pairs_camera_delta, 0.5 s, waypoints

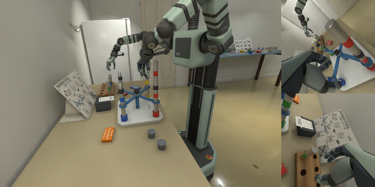R -271 -232 1277, 6 92 40, -66 33 -67, 43, tips 12 12 104, 20 67 105, 5 67 105, -8 34 55. L 26 -96 724, 7 92 40, 41 34 -85, 45, tips 13 -10 104, 20 -69 105, 5 -68 105, -8 -33 55. Base. Camera 521, -5 -92 -40

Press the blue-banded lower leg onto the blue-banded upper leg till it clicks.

R: position x=-47 y=+24 z=+83 rotation rx=+0.9 ry=+9.7 rz=+4.0 grip=+1 thumb thumb_x=+0 thumb_y=+0 thumb_z=+0 index index_x=+0 index_y=+0 index_z=+0 ring ring_x=+0 ring_y=+0 ring_z=+0 | L: position x=+0 y=+0 z=+0 rotation rx=+0.1 ry=+0.0 rz=+0.1 grip=-1 thumb thumb_x=+0 thumb_y=+0 thumb_z=+0 index index_x=+0 index_y=+0 index_z=+0 ring ring_x=+0 ring_y=+0 ring_z=+0 | base forward=+0 left=+0 turn_left=+0.0
